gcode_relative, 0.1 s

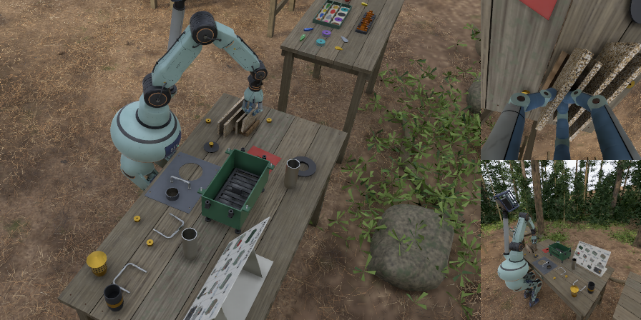R 314 266 111, -7 1 -100, -99 11 7, 5, tips 0 -16 146, 6 6 143, -4 6 144. Base. Camera 952 -1382 1575, -27 65 -71, 90 42 5

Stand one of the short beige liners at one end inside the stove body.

G91 G1 X-0.1 Y-0.1 Z13.6 A0.0 B0.0 C0.0 S27.1
